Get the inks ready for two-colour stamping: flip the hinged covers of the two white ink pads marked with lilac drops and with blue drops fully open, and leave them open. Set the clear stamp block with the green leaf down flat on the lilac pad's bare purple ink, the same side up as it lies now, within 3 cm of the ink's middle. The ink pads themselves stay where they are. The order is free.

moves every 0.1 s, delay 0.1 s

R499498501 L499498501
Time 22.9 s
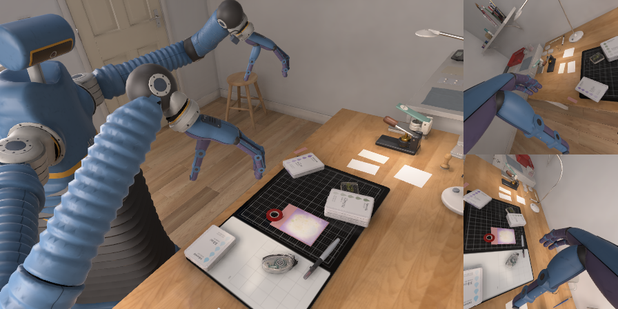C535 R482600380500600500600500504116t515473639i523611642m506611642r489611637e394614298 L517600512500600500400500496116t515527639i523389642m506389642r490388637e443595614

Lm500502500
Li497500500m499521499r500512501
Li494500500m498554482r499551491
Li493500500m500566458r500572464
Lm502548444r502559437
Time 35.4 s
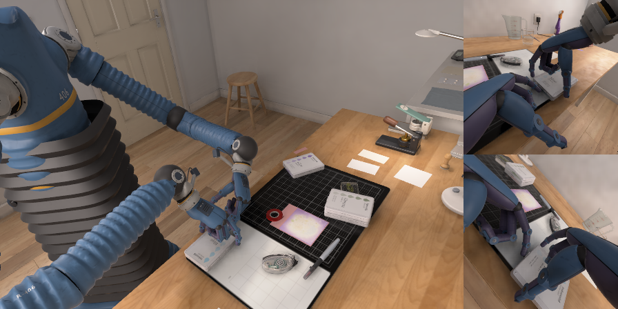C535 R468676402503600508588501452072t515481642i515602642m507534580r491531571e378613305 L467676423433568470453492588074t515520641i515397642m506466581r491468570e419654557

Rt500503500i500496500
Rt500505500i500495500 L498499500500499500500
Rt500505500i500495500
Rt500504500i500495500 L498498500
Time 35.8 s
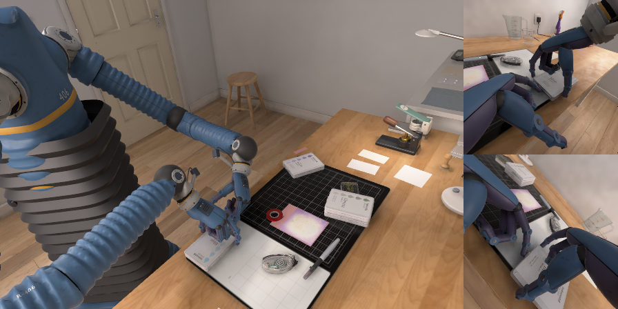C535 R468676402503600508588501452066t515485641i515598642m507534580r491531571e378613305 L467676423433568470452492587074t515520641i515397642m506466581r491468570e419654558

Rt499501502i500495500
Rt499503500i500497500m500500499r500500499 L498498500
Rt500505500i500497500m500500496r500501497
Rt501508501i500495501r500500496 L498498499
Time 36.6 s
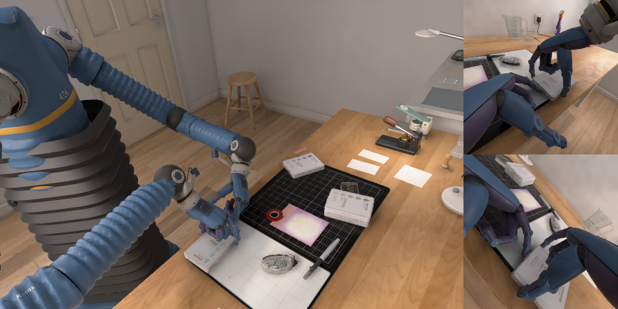C535 R468676402503600508588501452063t514487641i514596642m507534575r491532565e378613305 L466676422433568469452492587073t515520641i515398642m506466581r491468570e419654557

R499491501499500499500
R498488500499500498500
R498489501499500498500
hold
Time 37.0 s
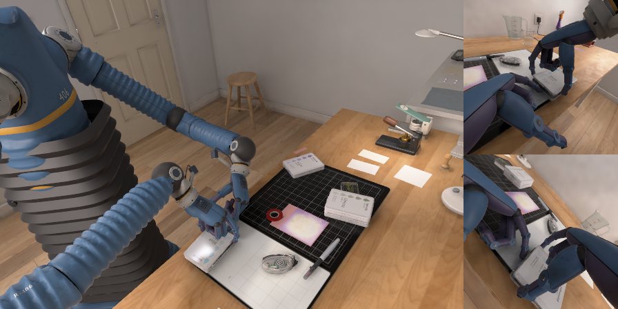C535 R468673402505600507588499452063t514487642i514596642m507534573r491532565e378612305 L466676422433568469451492587073t515520641i515398642m506466581r491468570e419654557

Li501498500
hold
hold
R497488499497500498500 L502497504
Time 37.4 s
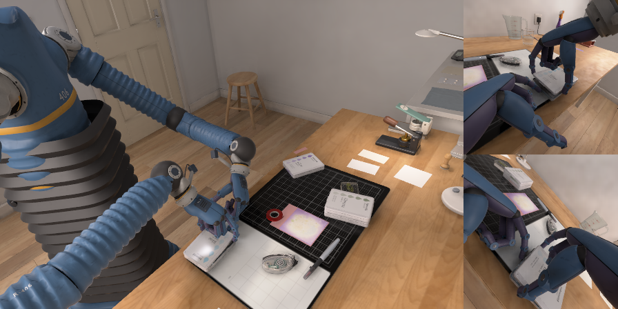C535 R467672402505600507588499452063t514487642i514596642m507534573r491532565e378612305 L466676422433568469452492587073t515520641i515398642m506466581r491468570e419654557

R495478497494501497500 L505494508
R492471495492502497500 L508486510501502498500
R490470493491503497500 L510477511502504495500i499501500
R486470489490505497500 L516467514502505492500
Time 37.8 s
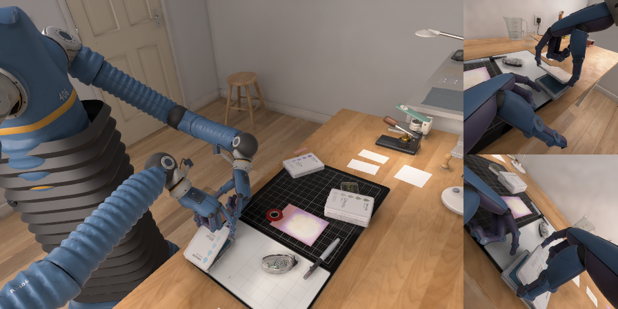C535 R465664400509600498587491451063t515487642i515596642m507534573r491532565e379611304 L468673425434569471453492588074t515520641i516396642m506466581r491468570e420653558

R483472485490506498500 L522462519502506490500
R481475482491507499500 L528466525502507489500
R480479480491508499500 L533475529502507489500
R479485477492509500500 L536484531502507489500
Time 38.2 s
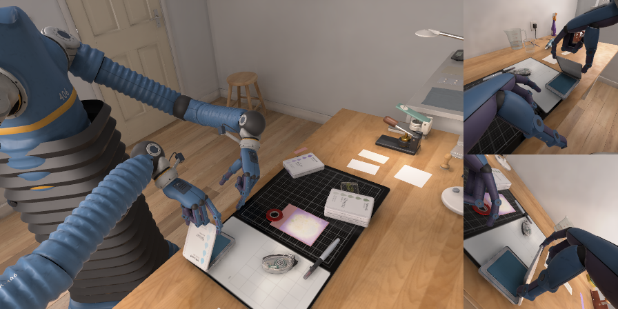C535 R459653392511598485582482445063t515488642i515596642m507534573r491532565e379607303 L480660433443579479460496592074t515520641i515397642m506466581r491468570e428644562

R478489475493510501500 L537489532503507489500
R477494475494510502500 L538492533503507488500
R477499474495510503500 L538494533503506488500e513478507
R478505475497509503500 L538496533503506489500e512479506
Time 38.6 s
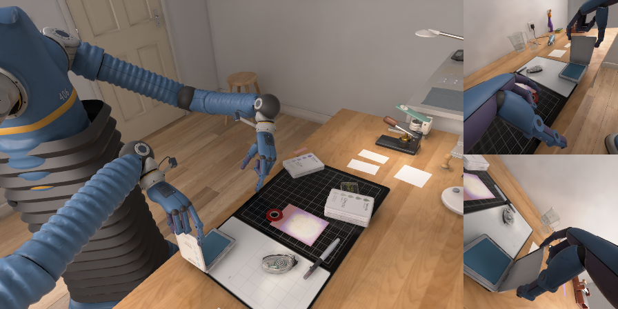C535 R449650382506597475574478436063t515488642i515596642m507534573r491532565e375602299 L497657447455588486469499595074t515520641i515397642m506466581r491468570e434635565

R479509476498509503500 L537498533503507489500e511481504
R481513478500508504500 L537500533502507489500e510484502
R484515480501507504500 L537501533502507488500
R486515484502505503500 L537503533503506488500
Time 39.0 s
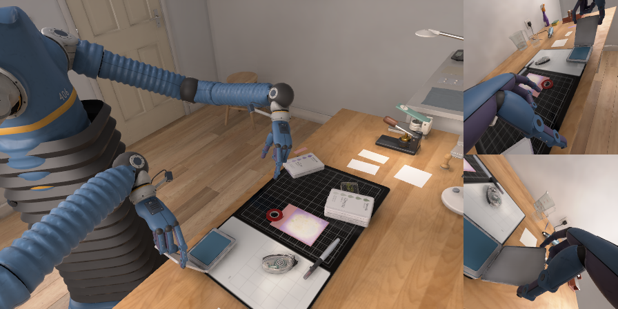C535 R440656370497597474566482427063t515488642i515596642m507534573r491532565e366594294 L516658462470595494480500598074t515520641i515397642m506466581r491468570e439625569

R490513488502504502500 L534506530503506489500
R494508493 L521504519502504493500
hold
L499498501
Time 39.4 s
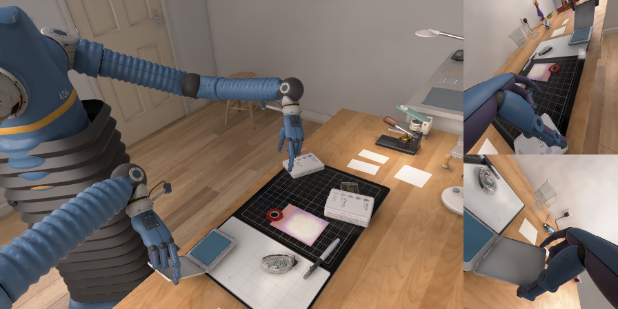C535 R437660367495597476563485424063t515488642i515596642m507534573r491532565e363592293 L527660470480598497485500599074t515520641i515397642m506466581r491468570e441622569

hold
L499498501
R498500500500501500500t500502500i500497500 L505504506500501498500
R497503498501502501500t499500500i499500500 L515514514501503494500
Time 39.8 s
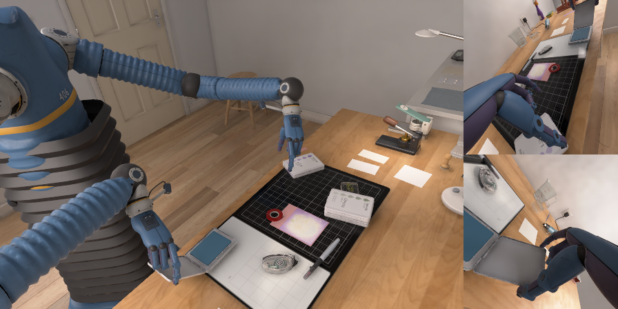C535 R437660367495597476563485424063t515488642i515596642m507534573r491532565e363592293 L527660470480598498485499599074t515520641i515397642m506466581r491468570e441622569

R496505497t500500499i500501500 L518520518501505492500
R496506497501501501500t500499500 L515519515501504493500
R496505497501501501500i500501500 L509513510501503495500
R497504498501501501500t500498500i500501500 L504506505
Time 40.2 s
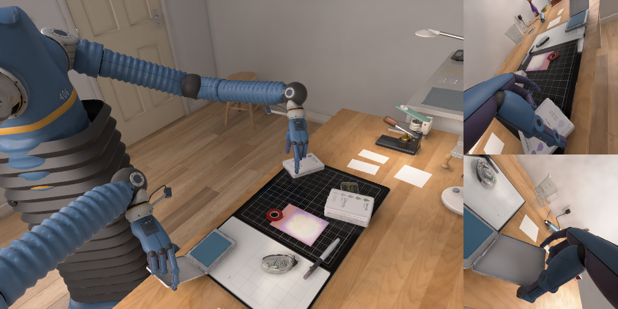C535 R435663366493597478562487422065t515486641i515597642m507534573r491532565e361591292 L534668476489599500491499600074t515520641i515397642m506466581r491468570e440623569

R498500500t500496500i500505500 L501501503
R500494502t500494500i500506500m500500503r500499503
R504488507501500499500m500500505r500499504
R509486515503500498500m500500505r500499504
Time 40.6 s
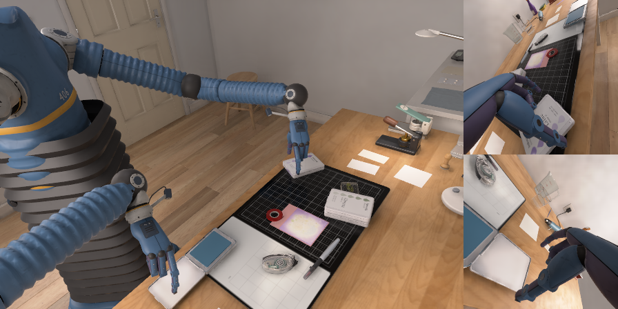C535 R436662366492597479561488422074t514480641i515603642m507534576r491531567e362591292 L535670477491600500492499600074t515520641i515397642m506466581r491468570e440623568

R515487526505500496500m500500504r500500503
R521489537507500494500
R525491544508500493500
R526494545508500493500e532529521
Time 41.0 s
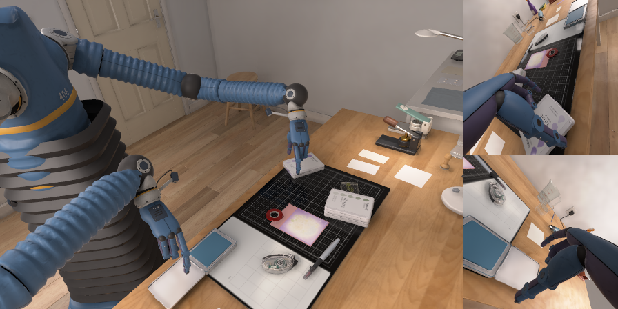C535 R443658378498599487561491421074t515480641i515603642m507534580r491531570e367597296 L535670477491600500492499600074t515520641i515397642m506466581r491468570e440623568

R526496545508500492500e538515520
R526496545508500492500e542503519 L499498501
R526497546509500493500e543498519
R526497545509500493500e540498520
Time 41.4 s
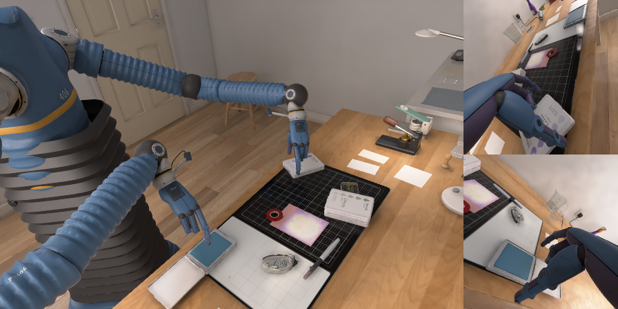C535 R457657399510599500559494420074t515480641i515603642m507534580r491531570e388605306 L535670477491600500492499600074t515520641i515397642m506466581r491468570e440623568

R526497545509500492500e538499522
R525497545509500492500e538498523
R526498545508499493500e536500524
R526499545508499493500e532506526
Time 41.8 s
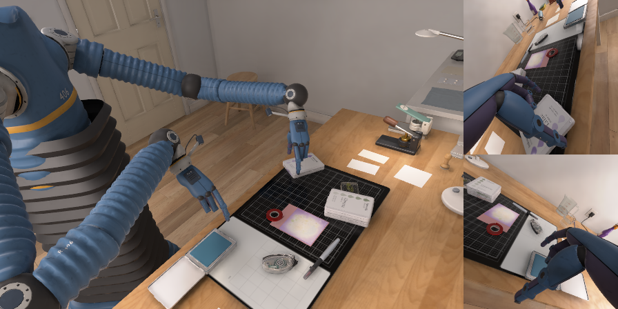C535 R470657418521597511559497419074t515480641i515603642m507534580r491531570e405605316 L535670477491600500492499600074t515520641i515397642m506466581r491468570e440623568

R526498545509500492500e531502526
R526499545509500492500e530503527
R526499545509500493500
R525500545509500493500
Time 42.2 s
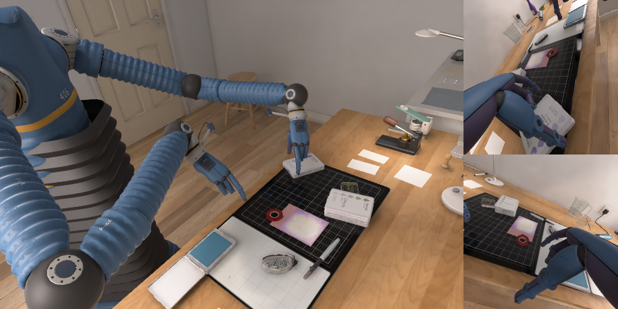C535 R481657435530593522559500419074t515480641i515603642m507534580r491531570e415605324 L535670477491600500492499600074t515520641i515397642m506466581r491468570e440623568

R526500544509500492500
R526501545508500492500e523508531
R526502545508500492500e526500532
R526503545508500492500e522504532
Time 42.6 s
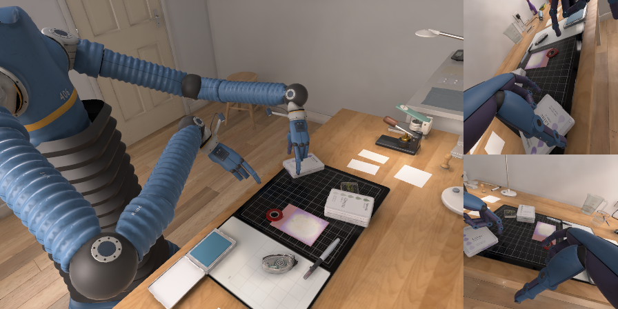C535 R495658457541585533559503419074t515480641i515603642m507534580r491531570e428610340 L535670477491600500492499600074t515520641i515397642m506466581r491468570e440623568

R525506545509500493500e520505532
R525507545509500493500e527489533
R524511541508500492500e534469533
R521519536508500493500e536458534
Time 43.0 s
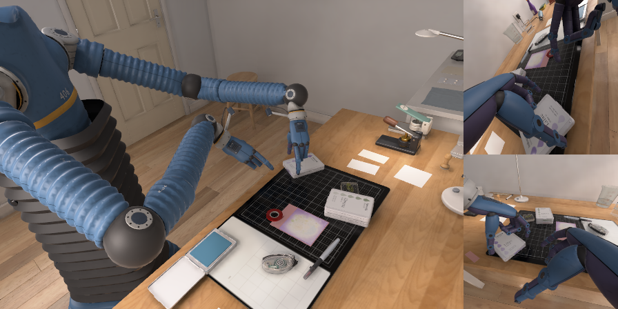C535 R507661475549575543560506420074t515480641i515603642m507534580r491531570e440605354 L535670477491600500492499600074t515520641i515397642m506466581r491468570e440623568

R516522528507500494500e532458533
R511520519505499496500e525464529
R506514510503499498500e517473522
R502507505501500499500e510484514
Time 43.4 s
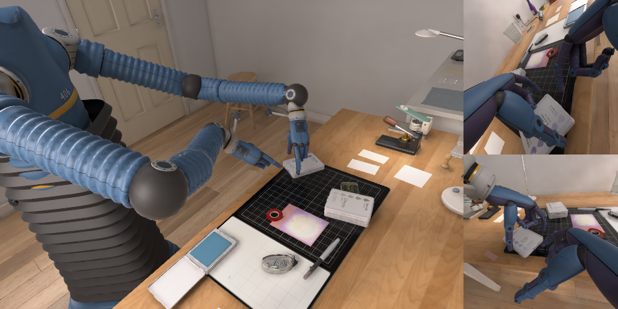C535 R513670484554568549561509421074t515480641i515603642m507534580r491531570e451590365 L535670477491600500492499600074t515520641i515397642m506466581r491468570e440623568

R500502502e504495507
R499499501500500500500e501501504
Re500502502
R499499500
hold
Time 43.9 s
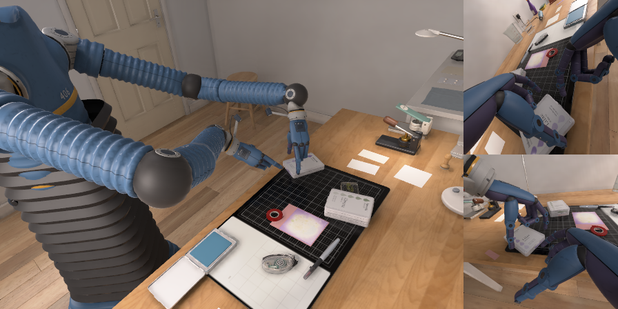C535 R513671485554568549561509421074t515480641i515603642m507534580r491531570e452588367 L535670477491600500492499600074t515520641i515397642m506466581r491468570e440623568

hold
hold
R502504502e502501506 L499504500501500499500t500499500i500502500
R506509503e504501511 L499510500
R507510503e504502511 L498512500
